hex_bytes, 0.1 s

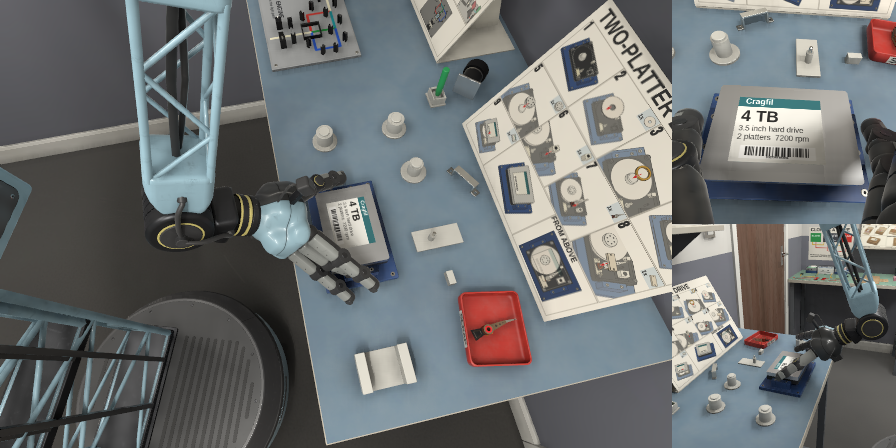R 15 594 238, 80 58 17, 21 0 -98, 152, tips 0 -92 176, 30 118 163, 0 89 179, -30 121 160. Camera 658, -1 93 37, 100 1 0

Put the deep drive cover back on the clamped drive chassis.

8917FB79F80080080000080080080080080080080080080080080C7EE
